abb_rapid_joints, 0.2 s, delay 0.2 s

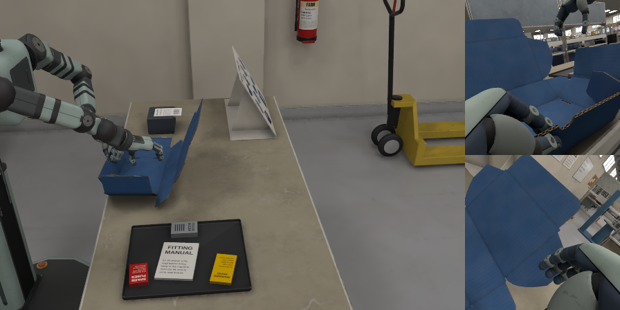R joints 126 48 30 104 7 -4 -53, 553 -193 185, 3 29 -96, 90 41 15, 66, tips 12 0 104, 18 79 105, 3 78 105, -11 79 102. L joints 29 52 96 122 -18 20 -94, 378 15 57, 9 -73 -67, -93 17 -32, 0, tips 13 -33 104, 18 -42 105, 7 -43 104, -10 -41 100. Torso joints 827. Base. Camera 864 -1530 975, -3 86 -50, 100 2 -1
T_ROB_R: MoveAbsJ [125.6,47.5,30.1,103.9,6.8,-3.9,-53.4], vmax, fine, tool0;
T_ROB_R: g_MoveTo 65.6;
T_ROB_R: Set_thumb [12.5,0.5,104.4];
T_ROB_R: Set_index [17.5,78.8,105.2];
T_ROB_R: Set_middle [3.1,78.4,105.1];
T_ROB_R: Set_ring [-10.6,78.8,101.8];
T_ROB_L: MoveAbsJ [29.1,52.1,95.8,121.6,-18.2,20.4,-94.3], vmax, fine, tool0;
T_ROB_L: g_MoveTo 0.0;
T_ROB_L: Set_thumb [13.2,-32.7,103.8];
T_ROB_L: Set_index [17.9,-42.0,105.2];
T_ROB_L: Set_middle [7.0,-43.1,103.7];
T_ROB_L: Set_ring [-9.7,-41.4,100.1];
Set_torso [827.5];
Set_base [0.0,0.0,0.0];

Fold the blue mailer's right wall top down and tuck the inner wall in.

T_ROB_R: MoveAbsJ [125.6,45.4,31.0,103.3,9.0,-1.5,-48.7], vmax, fine, tool0;
T_ROB_R: g_MoveTo 65.8;
T_ROB_R: Set_thumb [12.2,0.4,104.6];
T_ROB_R: Set_index [17.5,79.0,105.2];
T_ROB_R: Set_middle [3.1,79.0,105.5];
T_ROB_R: Set_ring [-10.6,78.6,101.8];
T_ROB_L: MoveAbsJ [29.0,51.2,95.5,120.5,-18.0,20.6,-94.5], vmax, fine, tool0;
T_ROB_L: Set_thumb [18.8,-70.4,78.3];
T_ROB_L: Set_index [15.0,-18.7,91.2];
T_ROB_L: Set_middle [4.1,-33.2,97.8];
T_ROB_L: Set_ring [-9.2,-37.7,98.4];
